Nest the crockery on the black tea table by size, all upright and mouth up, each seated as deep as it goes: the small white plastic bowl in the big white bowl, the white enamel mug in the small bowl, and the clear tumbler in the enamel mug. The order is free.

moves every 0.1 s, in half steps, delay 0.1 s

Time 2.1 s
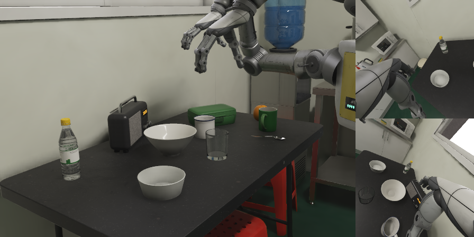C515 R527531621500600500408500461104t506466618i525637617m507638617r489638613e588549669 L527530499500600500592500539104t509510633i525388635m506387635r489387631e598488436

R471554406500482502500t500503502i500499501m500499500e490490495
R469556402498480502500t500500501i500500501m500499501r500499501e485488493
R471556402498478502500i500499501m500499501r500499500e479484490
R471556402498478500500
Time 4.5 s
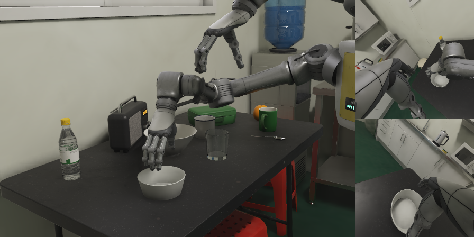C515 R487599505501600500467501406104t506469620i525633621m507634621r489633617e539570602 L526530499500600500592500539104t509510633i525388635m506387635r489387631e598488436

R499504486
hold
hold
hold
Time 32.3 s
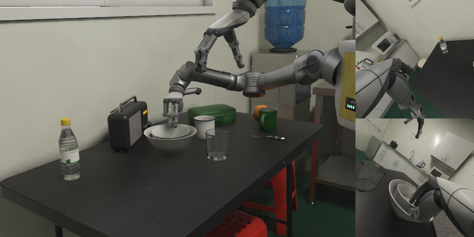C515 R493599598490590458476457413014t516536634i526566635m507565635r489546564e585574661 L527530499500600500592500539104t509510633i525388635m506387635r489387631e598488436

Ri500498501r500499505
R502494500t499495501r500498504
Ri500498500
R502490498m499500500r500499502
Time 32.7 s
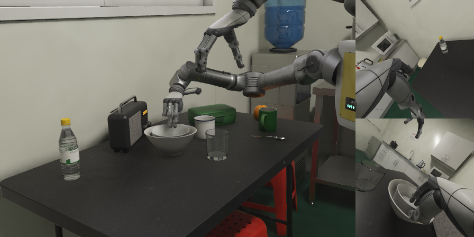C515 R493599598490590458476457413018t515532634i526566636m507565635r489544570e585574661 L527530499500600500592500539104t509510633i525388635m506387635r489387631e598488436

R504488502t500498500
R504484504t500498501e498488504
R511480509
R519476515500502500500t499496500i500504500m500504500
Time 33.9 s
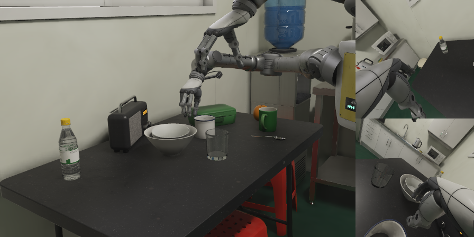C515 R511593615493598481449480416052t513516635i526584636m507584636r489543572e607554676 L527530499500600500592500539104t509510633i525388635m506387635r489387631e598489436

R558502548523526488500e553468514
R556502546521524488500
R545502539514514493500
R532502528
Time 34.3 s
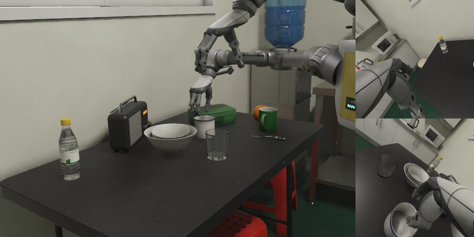C515 R524593626499600499432498427052t513517634i526585636m507585636r489543572e620549679 L527530499500600500592500539104t509510633i525388635m506387635r489387631e598488436

R519500515502500498500
hold
hold
hold
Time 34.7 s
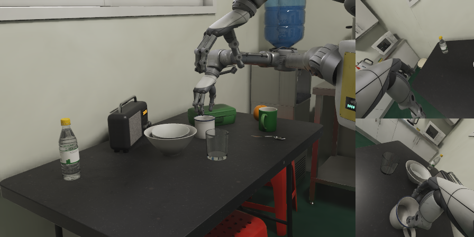C515 R527594629500600500431500427052t513517634i526585636m507585636r489543572e624550679 L527530499500600500592500539104t509510633i525388635m506387635r489387631e598488436

hold
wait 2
R500498498
hold
R502496498
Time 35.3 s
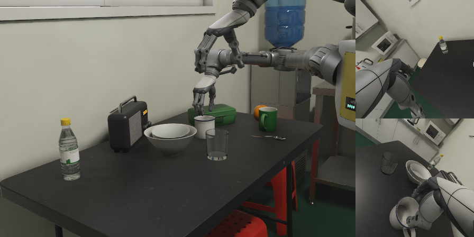C515 R527594629500600500432500427052t513517634i526585636m507585636r489543572e624550679 L527530499500600500592500539104t509510633i525388635m506387635r489387631e598488436

hold
hold
Rt499497501i500504501m500501500r500500501
Rt498489502i500513502m500508501r500498514
Rt497481501i499518501m500518501r499508539
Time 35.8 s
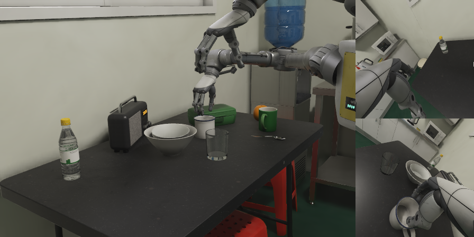C515 R527594629500600500432500427055t513515634i526587636m507585636r489543572e624550679 L527530499500600500592500539104t509510633i525388635m506387635r489387631e598488436

Rt497480499i499522498m500523500r497547557
Rt498483498m500520499r498567545
Ri500509498r501558520
Rr501526501
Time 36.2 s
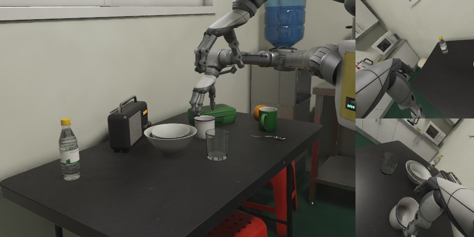C515 R527594629500600500432500427102t509492634i525611635m507610636r487594633e624550679 L527530499500600500592500539104t509510633i525388635m506387635r489387631e598488436

Ri500501500r501511498
R502500500t500503501i500496501m500498500r500501499
R502508500t501504501m500495500
R504520500t500508502m500499500
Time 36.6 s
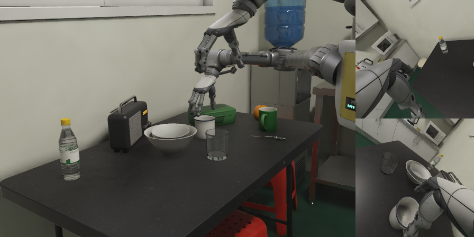C515 R527594629500600500432500427104t509490633i525612635m507612636r488610632e624550679 L527530499500600500592500539104t509510633i525388635m506387635r489387631e598488436

R504534498t500501500
R502542498t500502500i500498500m500498500r500498500
R502536500t500502499i500496499r500495500
R502524500m500496500
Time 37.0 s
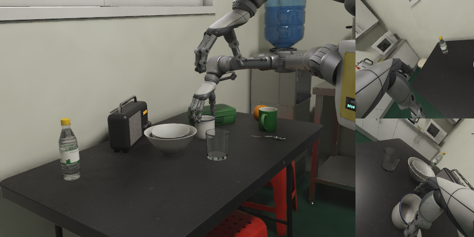C515 R527601629501600500432500427098t509495634i525608636m507610636r489608631e624552679 L527530499500600500592500539104t509510633i525388635m506387635r489387631e598488436

R502512500t501503500i500496500m500496500r500495500
Rt501504500i500495500m500496500r500495500
Rt501505500i500494500m500496499r500495500
Ri500495500m500496500r500495500
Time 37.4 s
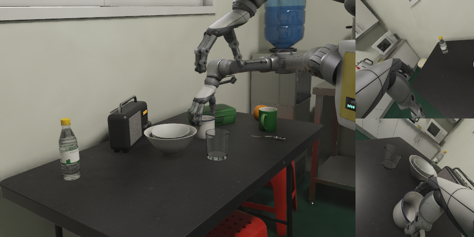C515 R526604629500600500432500427086t510500634i525601635m507604636r489601631e624553679 L527530499500600500592500539104t509510633i525388635m506387635r489387631e598488436

Rt500499500i499500500m500495500r500495500
Ri500501500m500495500r500495500
Rm500495500r500495500
Rt500506501i500496501m500499500r500499500
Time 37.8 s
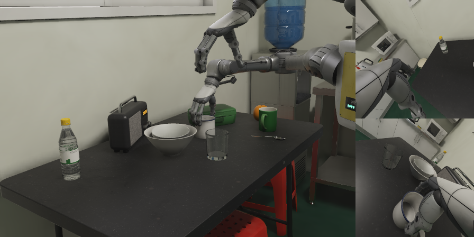C515 R526604629500600500432500427084t510499634i525600635m506600635r489595631e624553679 L527530499500600500592500539104t509510633i525388635m506387635r489387631e598488436

Rt501516501i500492501m500499500
Rt501524500i499488501m500497500r500499500
Rt501522500i499488500m500495500r500497500
Rt500520500m500493500r500496500
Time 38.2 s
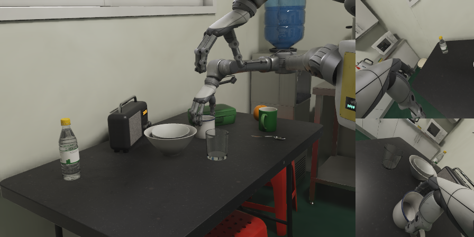C515 R526604629500600500432500427079t511504634i525598636m506600635r489595631e624553679 L527530499500600500592500539104t509510633i525388635m506387635r489387631e598488436

R504488498t500519500i499487500
R502474498t500519499e498486502
R500448494t500519499i499488500e494478502
R495424488t500519499e484472501
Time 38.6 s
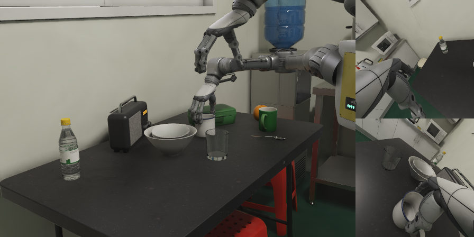C515 R526601629500600500431500427079t511504634i525597636m506600636r488594631e624552679 L527530499500600500592500539104t509510633i525388635m506387635r489387631e598488436

R486408475t500519500r500496500e468466498
R475406462t500520500e452456496
R462416445t500520500e433442489
R453434431t500520500r501497500e427434484
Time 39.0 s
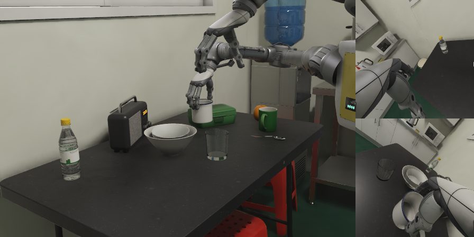C515 R522584623500600500432500427079t511503634i525597635m506599636r488594631e619545679 L527530499500600500592500539104t509510633i525388635m506387635r489387631e598489436

R446452422t500520500e422422476
R443470416t500520500e419412466
R441484412t500520500e420394454
R441492410t500520500r500496500
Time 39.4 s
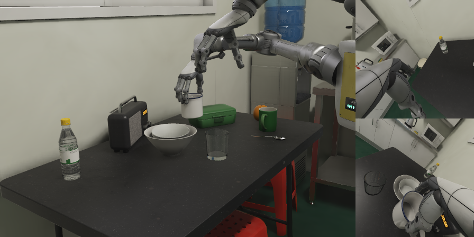C515 R510575607501600500432501427079t511503634i525597635m507599636r489594631e603530674 L526530499500600500592500539104t509510633i525388635m506387635r489387631e598488436

R441500410t499520500
R439500412t499520500
R444506418t499520500
R450510428t499520500
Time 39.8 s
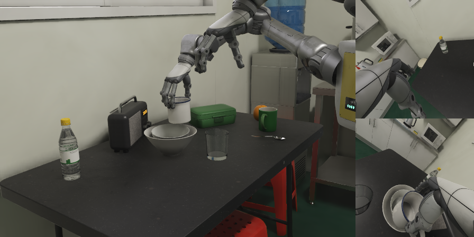C515 R498575589501600501432501427079t511503634i525597635m507599636r489594632e586503658 L527530499500600500592500539104t509510633i525388635m506387635r489387631e598488436

R466514450t499520500r501497500
R480514471t499520500m500495499
R493508488t499520500
Rt499520500
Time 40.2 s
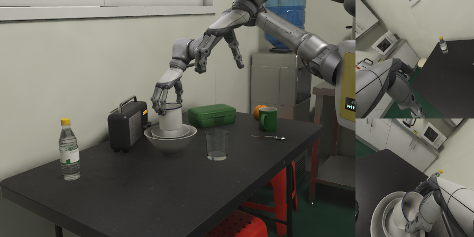C515 R491579579501600500432501427079t511503634i525597635m507599635r489594632e576493642 L526530499500600500592500539104t509510633i525388635m506387635r489387631e598488436

Rt499520500
Rt499520500
R504498500t499520500
Rt499520500
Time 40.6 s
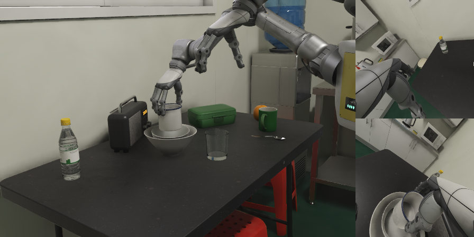C515 R490579579500600500432500427079t511503634i525597635m507599635r489594632e575493641 L527530499500600500592500539104t509510633i525388635m506387635r489387631e598488436

Rt499520500
R506498502t499520500
Rt499520500
R504496500t499520500
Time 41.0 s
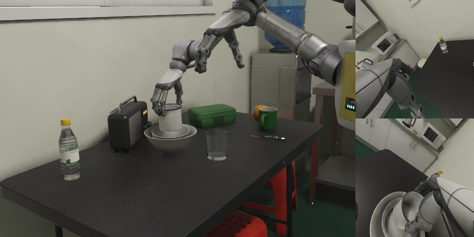C515 R491579580500600500432500427079t511503634i525597635m507599635r489594632e575493642 L527530499500600500592500539104t509510633i525388635m506387635r489387631e598488436

Rt499520500
Rt499520500
R504502498500500502500t499520500
R504514498t499520500
R504532498500500504500t499520500
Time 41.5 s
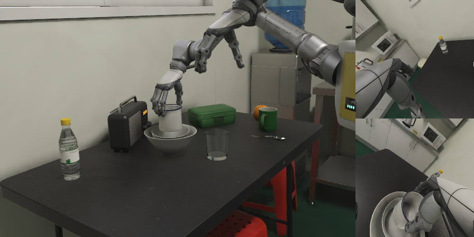C515 R491580579500600500432500427079t511503634i525597635m507599635r489594632e575493642 L527530499500600500592500539104t509510633i525388635m506387635r489387631e598488436

R502550498502500506500t499520500e478502478
R502554496502500506500t499520500
R504546498t499520500
R504532500t499520500
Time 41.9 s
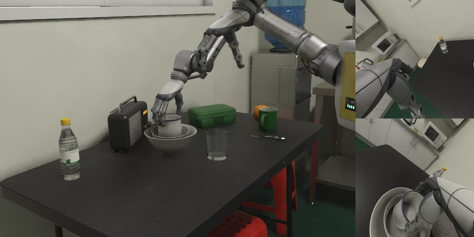C515 R490590579497600501432499427079t511503634i525597635m507599635r489594632e572493638 L526530499500600500592500539104t509510633i525388635m506387635r489387631e598488436

R504520500t499520500
R504508500t499520500
Rt499520500m500494500
Rt499520500
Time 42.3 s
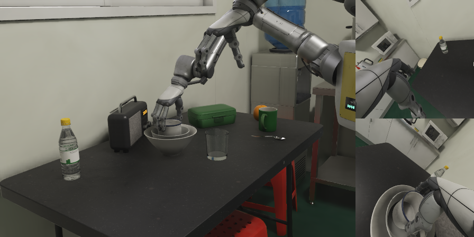C515 R490594579496600501432498427079t511504634i525597635m507600635r489594632e570492635 L527530499500600500592500539104t509510633i525388635m506387635r489387631e598488436

Rt499519500
Rt499519500
R504498498500500500500t498519500
Rt498519500
R504498500t498520500
Rt498520500
R504496498t498520500
